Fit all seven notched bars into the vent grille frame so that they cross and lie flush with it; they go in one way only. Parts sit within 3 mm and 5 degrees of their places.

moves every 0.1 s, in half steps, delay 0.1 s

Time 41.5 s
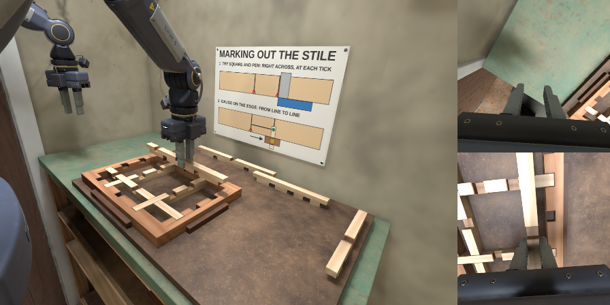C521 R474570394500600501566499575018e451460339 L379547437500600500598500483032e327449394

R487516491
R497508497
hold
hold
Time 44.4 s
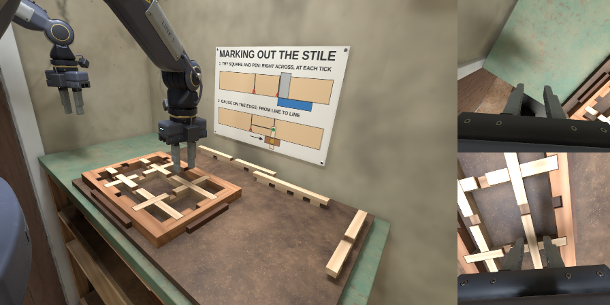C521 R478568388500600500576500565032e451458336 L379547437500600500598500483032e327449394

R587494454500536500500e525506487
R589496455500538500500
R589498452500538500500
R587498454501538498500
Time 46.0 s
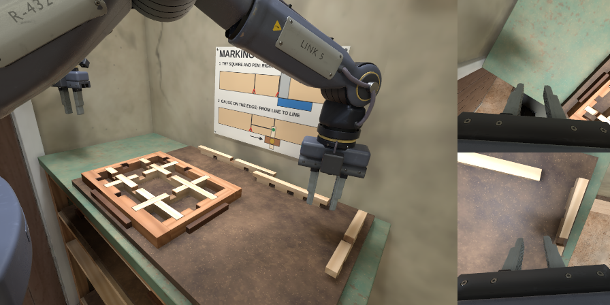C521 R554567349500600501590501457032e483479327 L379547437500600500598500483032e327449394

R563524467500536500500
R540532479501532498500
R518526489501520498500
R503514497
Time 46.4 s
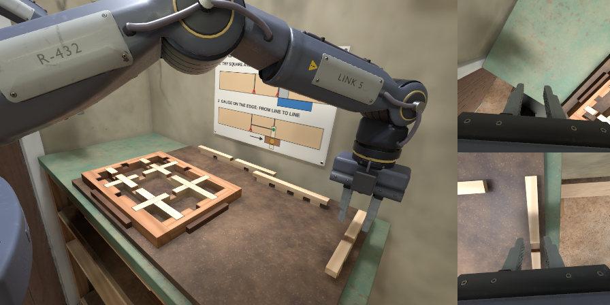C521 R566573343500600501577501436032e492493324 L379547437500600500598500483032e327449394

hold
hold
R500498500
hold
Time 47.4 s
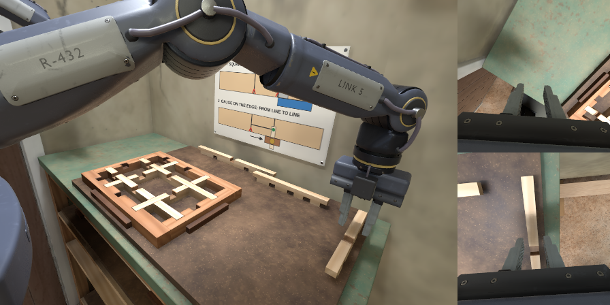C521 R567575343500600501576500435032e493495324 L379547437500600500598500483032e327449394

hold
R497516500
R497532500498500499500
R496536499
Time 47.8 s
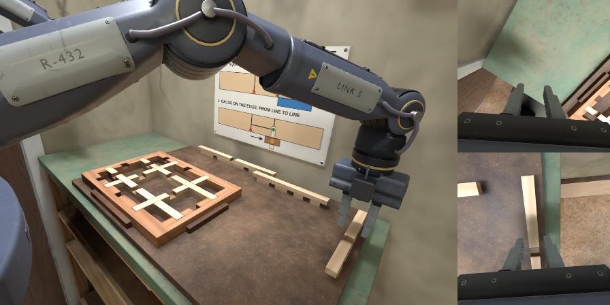C521 R566577343500600501576500435032e493495325 L379547437500600500598500483032e327449394

R498526499
R498514499
R498504499500500500500
hold
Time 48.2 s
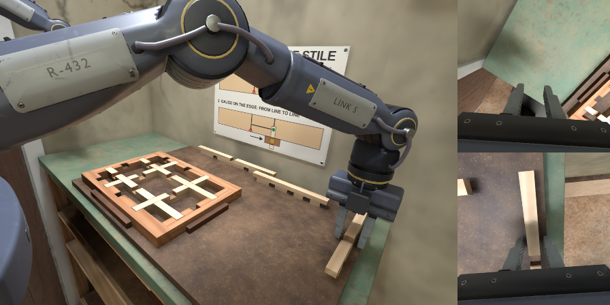C521 R566582343500600500576500435032e494498325 L379547437500600500598500483032e327449394

R498496499500500500468
hold
hold
hold
hold
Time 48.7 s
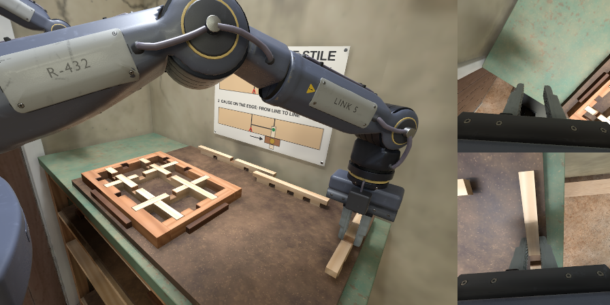C521 R566582343500600500576500435018e494498325 L379547437500600500598500483032e327449394

R497498500
R497494500
R497466500
R493438502
R466432515
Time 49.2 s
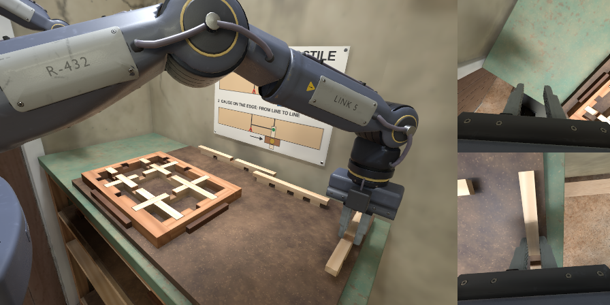C521 R566580343500600500576500435017e493496325 L379547437500600500598500483032e327449394

R435446529
R414464542e440424530
R405484545
R403494545
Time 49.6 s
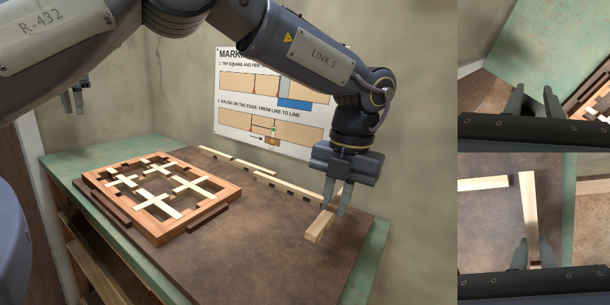C521 R555568349501600500576500435017e484481328 L379547437500600500598500483032e327449394

R401496547
R404498547
R403500548
R403498545
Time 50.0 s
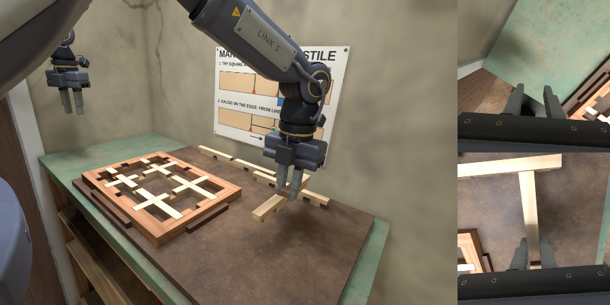C521 R534568359501600500576499435017e471470333 L379547437500600500598500483032e327449394

R403498545
R404498547e445478524
R403500548
R404500547
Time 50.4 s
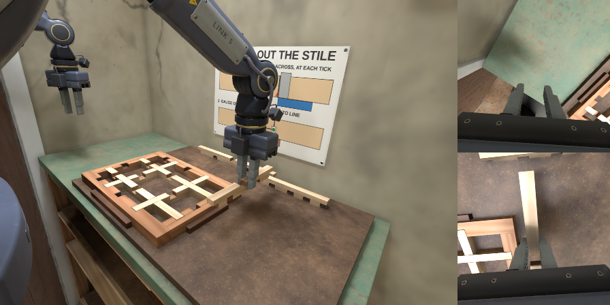C521 R513568370501600500576499435017e459463336 L379547437500600500598500483032e327449394

R405498545
R405498545
R403498545
R404500547
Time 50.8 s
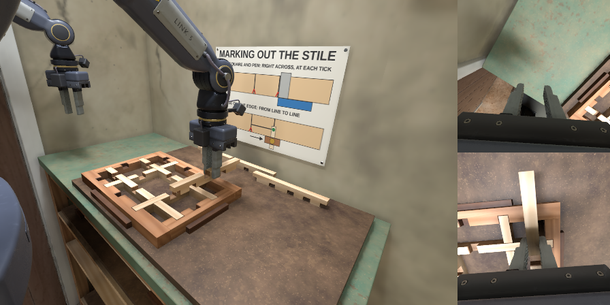C521 R492568380501600500576499435017e447459340 L379547437500600500598500483032e327449394

R405500545e443500523
R404500547e441502523
R405498545e443502520
R405500545
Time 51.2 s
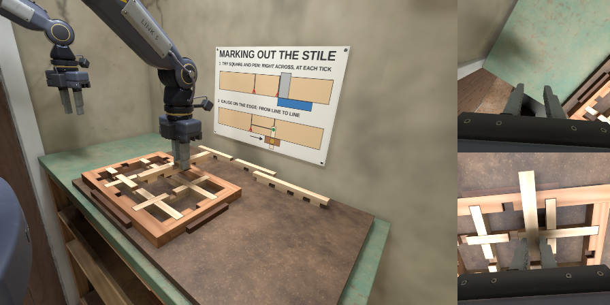C521 R472568391501600500576499435017e434458344 L379548438500600500598500483032e327449394

R403500545
R405504545
R410508543
R429518534
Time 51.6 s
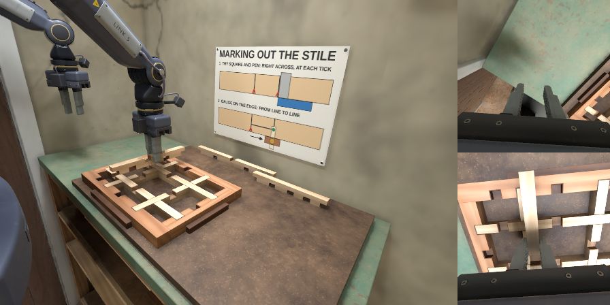C521 R451569401501600500576499435017e422460348 L379548438500600500598500483032e327449394

R452524522
R477520509
R493514502
hold
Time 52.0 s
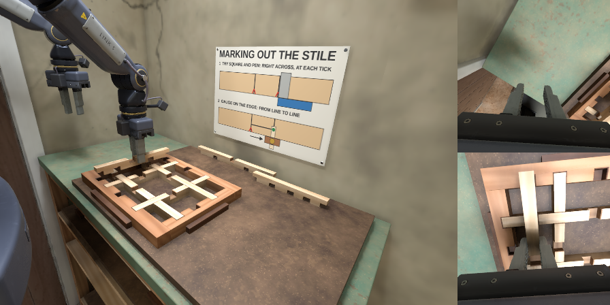C521 R440573407501600500576499435017e416464352 L379548438500600500598500483032e327449394

hold
hold
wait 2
R501498496
R504500495
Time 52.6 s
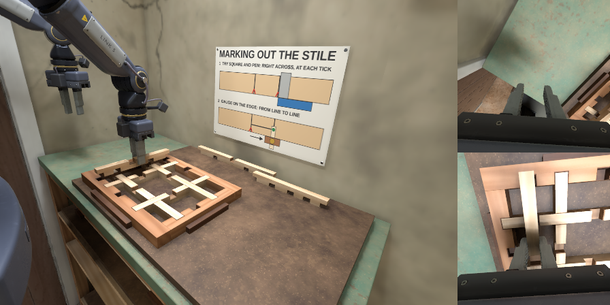C521 R440574407500600500576500435017e417464352 L379548438500600500598500483032e327449394

hold
hold
hold
R498502496
R498508496
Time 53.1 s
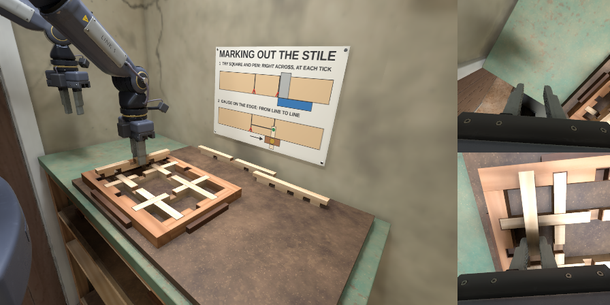C521 R440574407500600500576500435017e417464352 L379548438500600500598500483032e327449394

R500514497
R501516498
R500516497
R500514497503500500500
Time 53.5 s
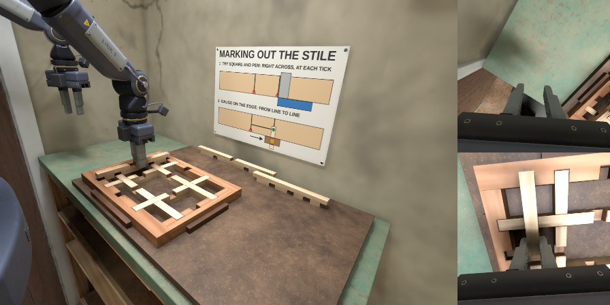C521 R440577406501600500576499435017e417465354 L379548438500600500598500483032e327449394

R500516497
R501514498
R501512498
R500508497
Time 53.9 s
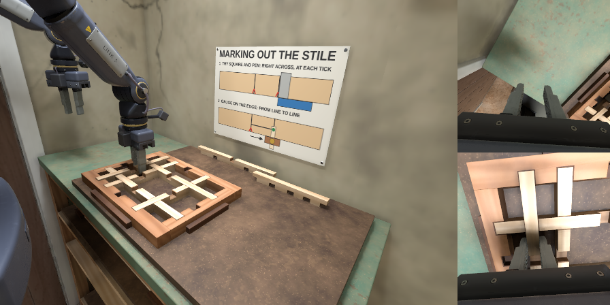C521 R440581406501600501576500435017e418467355 L379548438500600500598500483032e327449394

R500504497
hold
hold
R500506497500500500515
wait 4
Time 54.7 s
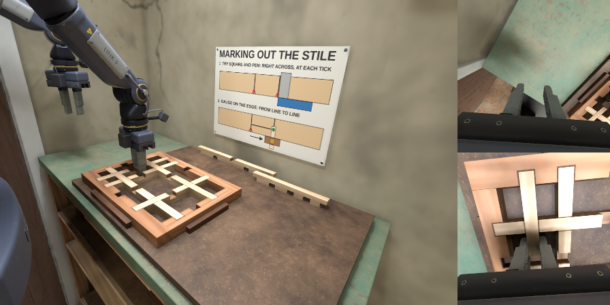C521 R440582406501600501576500435017e418467356 L379548438500600500598500483032e327449394

hold
R500480497500502500500
R501452498e489480480
R509438502502510501500
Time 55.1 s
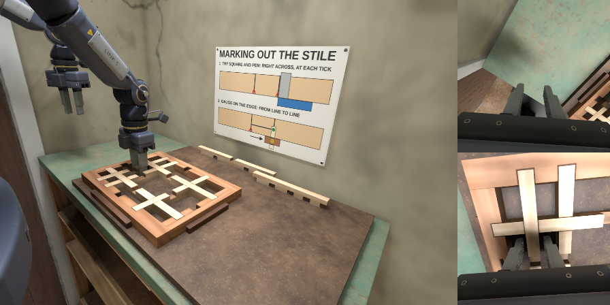C521 R440581406500600500575500434032e418467355 L379548438500600500598500483032e327449394

R520444507503524503500
R538456514503534503500
R550470522503536503500
R554484523505536504500
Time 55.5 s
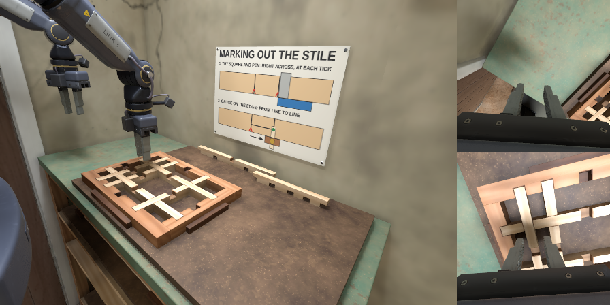C521 R445569408499600502564502423032e418463351 L379547438500600500598500483032e327449394

R558490524506538502500
R558494524506538502500
R558496524504536501500
R560498525504538501500
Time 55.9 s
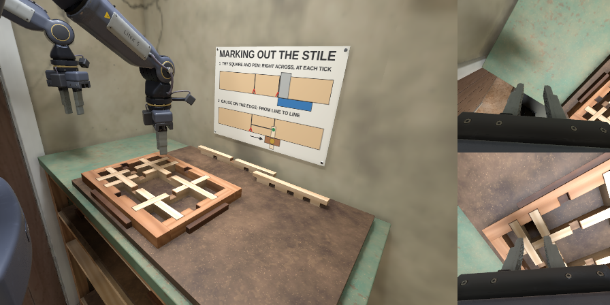C521 R457567414498600506541506409032e423466354 L379548438500600500598500483032e327449394

R558498524506538502500
R558498524507538501500
R561498524507540501500
R561500524506540500500
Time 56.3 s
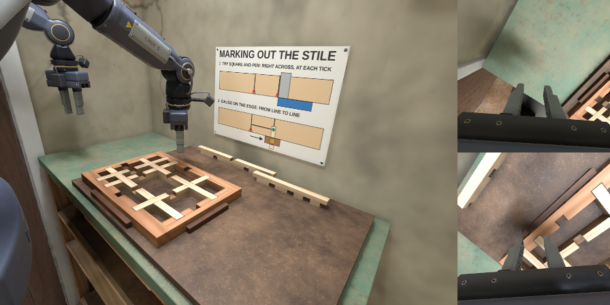C521 R470567420499600509513510401032e429471358 L379548438500600500598500483032e327449394

R560500525506538500500e520536523
R560498525506538500500
R560498525507538498500
R560500523507538498500
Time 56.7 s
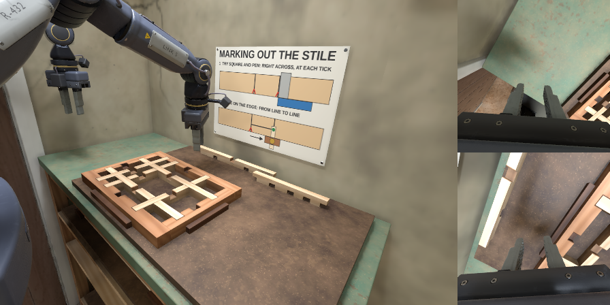C521 R483567426502599513484513402032e434479363 L379547438500600500598500483032e327449394

R561500524507538498500
R561502524507536498500
R560506523504536498500
R554514520504536498500
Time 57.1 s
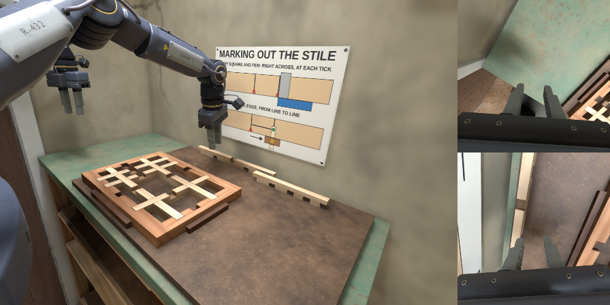C521 R496567431508598516457518411032e441487366 L379548438500600500598500483032e327449394

R544524517505534497500
R529524509505526497500
R513518503503514497500
R503508500
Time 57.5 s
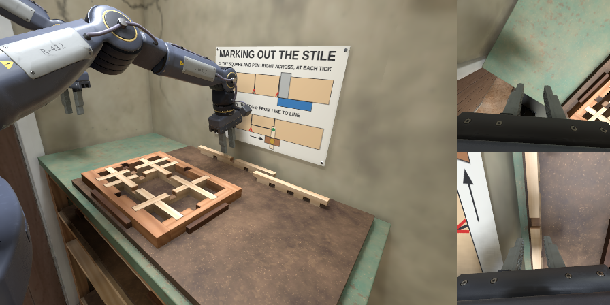C521 R506572435513598516437520425032e447497369 L379548438500600500598500483032e327449394

hold
hold
hold
R500518497
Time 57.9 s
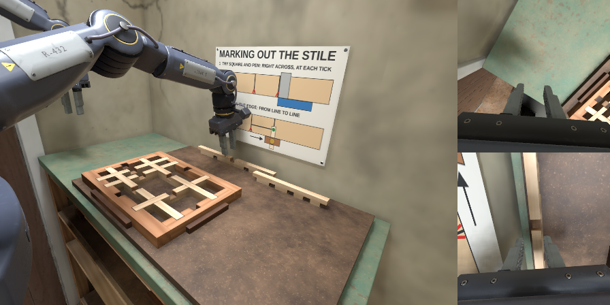C521 R506573435514598516436521426032e447498369 L379547438500600500598500483032e327449394

R500536497500498503500
R500540497
R500530497500500500500
R498516499
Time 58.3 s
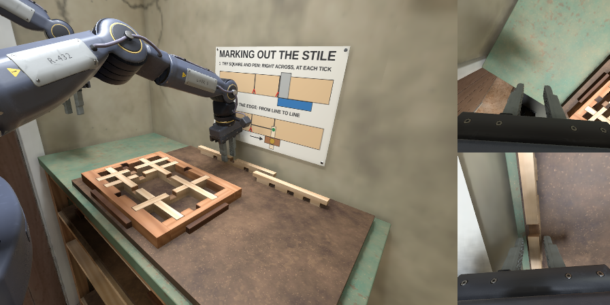C521 R506580435513598516437520425032e448501369 L379548438500600500598500483032e327449394

R500504497
hold
R500498497500500500468
hold
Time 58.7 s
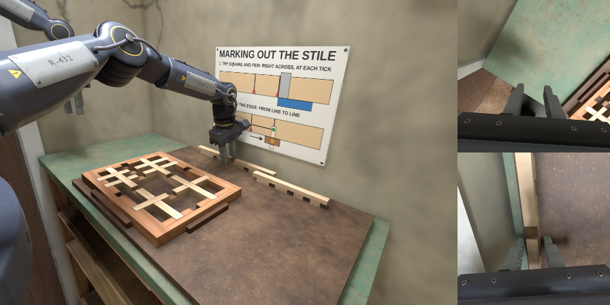C521 R506582435513598515436520426032e448502370 L379548438500600500598500483032e327449394

R500498497
hold
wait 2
R500494497
R500468497
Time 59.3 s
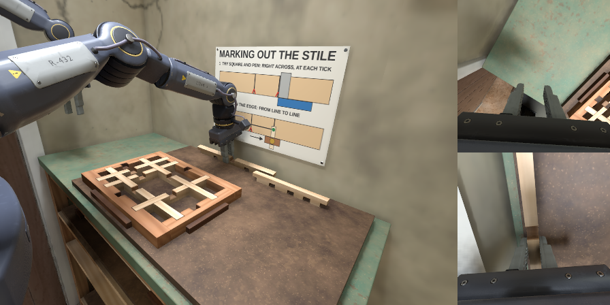C521 R506582435513598515436520426018e448502370 L379548438500600500598500483032e327449394

R498442496500498500500
R491440489500486500500
R483456480500472500500
R477470472499466502500e484458488
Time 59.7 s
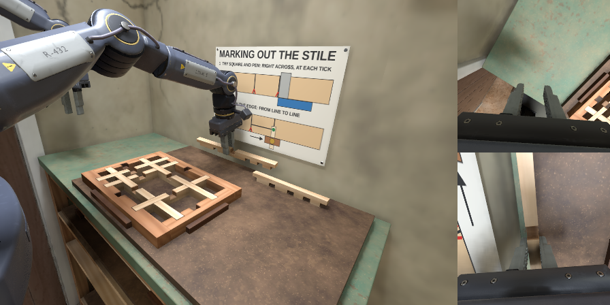C521 R505572435512598516440520423018e447496368 L379547438500600500598500483032e327449394

R472480468497464503500
R472488465496464502500
R470492464497464500500
R470494464497464500500
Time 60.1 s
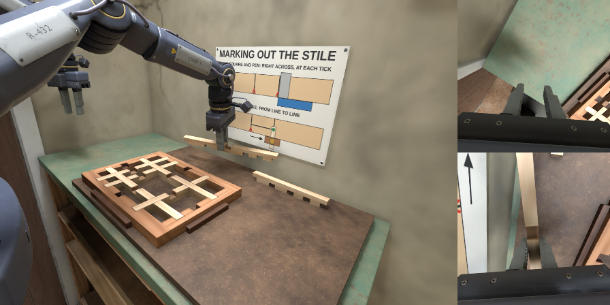C521 R500568429507598517462519409018e444486365 L379547438500600500598500483032e327449394

R471496467497464500500
R472496465497462500500
R472498465496462502500
R475498468497464500500
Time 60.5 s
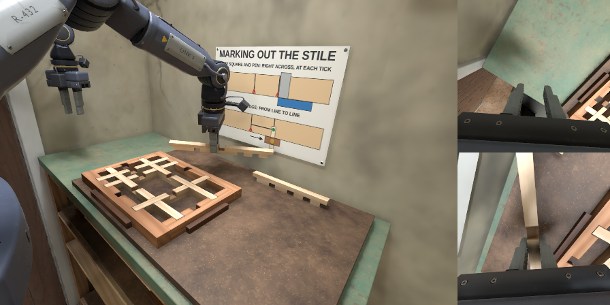C521 R493567421502599517489517402018e442478360 L379548438500600500598500483032e327449394

R475498468497464500500
R475498468497462500500
R476498469497462500500
R476498469497464500500
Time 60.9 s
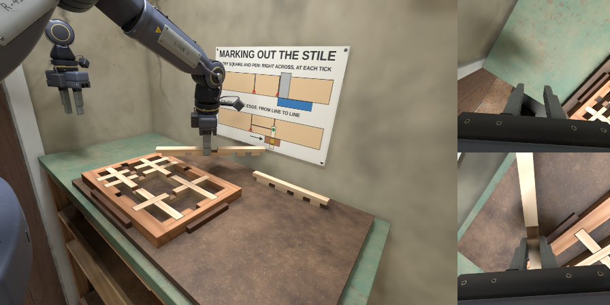C521 R488568415498599514518515403018e442472356 L379548438500600500598500483032e327449394

R478498470497462500500e496484489
R477498472497460500500
R478500470498462499500
R478500470498462499500
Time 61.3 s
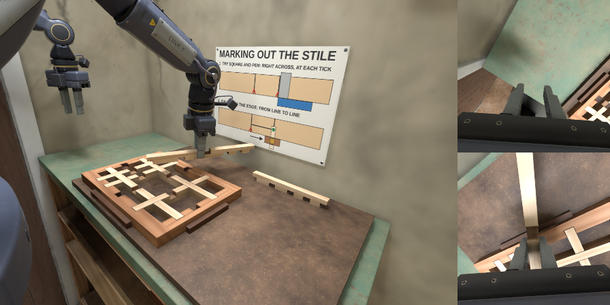C521 R483567409494599511545513412018e441468353 L379547438500600500598500483032e327449394

R480498472497462497500
R481498473497462497500
R481498473498462499500
R481498473498462499500
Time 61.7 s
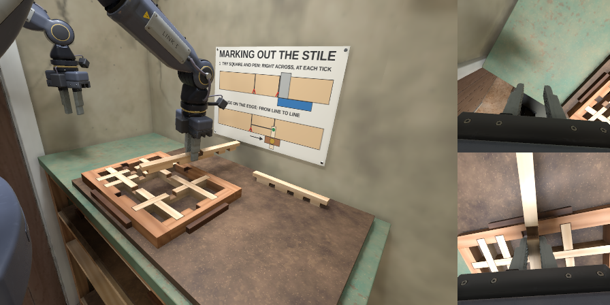C521 R478568403493599508569510428018e441464349 L379548438500600500598500483032e327449394

R483498474497462497500
R481498476497462497500
R481498476498460499500
R484498476498462499500
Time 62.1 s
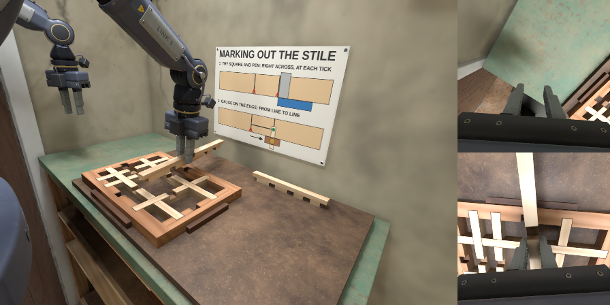C521 R474568398493600504587508451018e442461345 L379548438500600500598500483032e327449394

R484498476498462499500
R483500477500462497500
R484500478500462497500
R484500478500462497500
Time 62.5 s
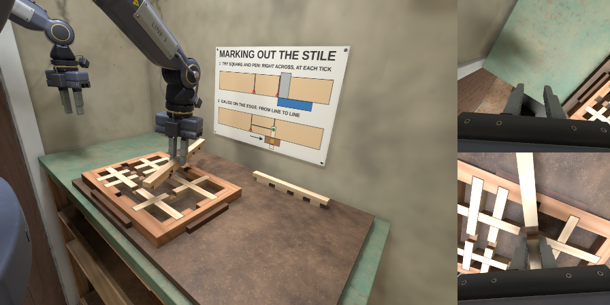C521 R471568393493600501597507478018e442459342 L379548438500600500598500483032e327449394

R484500478500462497500
R486498480500462497500e496492489
R487500481500462497500e496492489
R487502481500462497500e499492489
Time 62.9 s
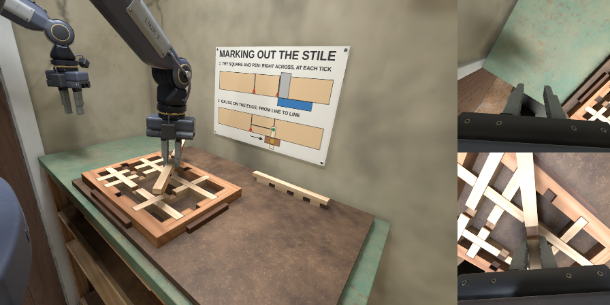C521 R467568389496600499600505506018e442456339 L379548437500600500598500483032e327449394

R487500481501462498500e503492487
R487502481501462498500
R487502481501462498500
R489502482501464498500
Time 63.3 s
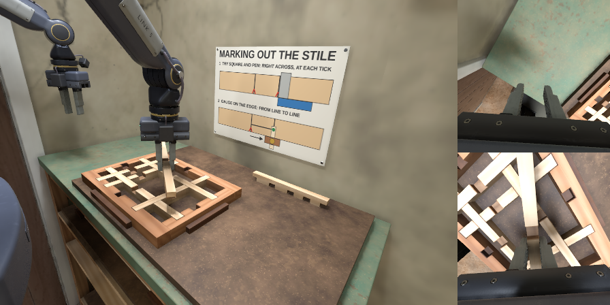C521 R465569385498600499594503535018e443455336 L379547438500600500598500483032e327449394

R489504482501464498500
R487506484500464497500
R491508487501464498500
R494510489501464498500
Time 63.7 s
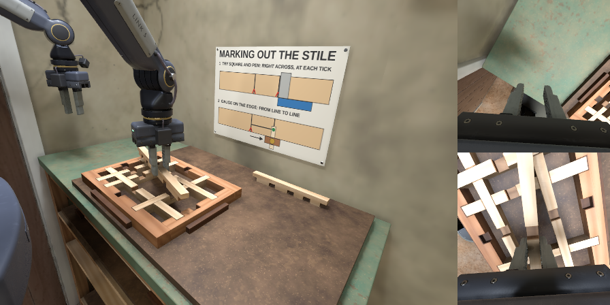C521 R462570382500600499580501559018e444454333 L379547437500600500598500483032e327449394

R495512490503466497500
R495512496501480498500
R497510497
hold
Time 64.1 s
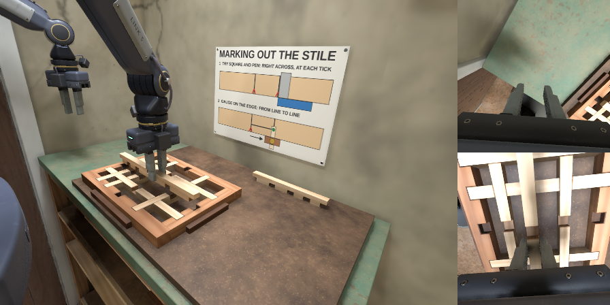C521 R461573381501600500565500576018e445454333 L379547437500600500598500483032e327449394

R500500497
hold
hold
R501506498502500501500
R501512498
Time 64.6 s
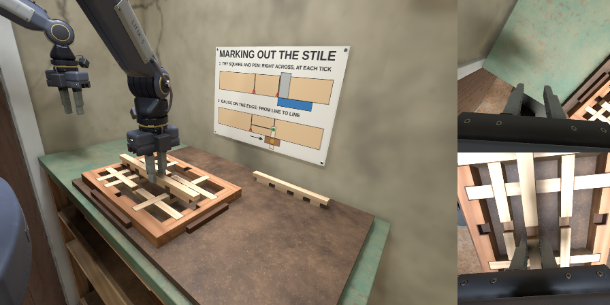C521 R461574381501600500565500576018e446454333 L379547438500600500598500483032e327449394

R500518497
R498518499
R498516499
R500514497
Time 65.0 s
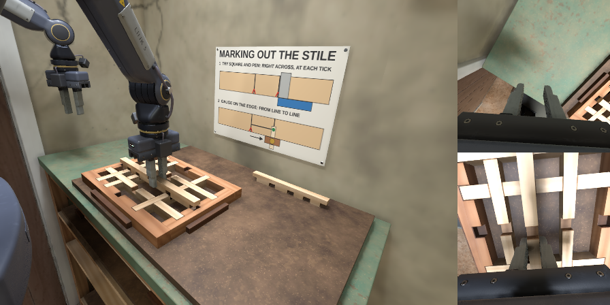C521 R461577381500600500565500576018e447456335 L379547438500600500598500483032e327449394

R500516497
R500516497
R501512498
R500508497
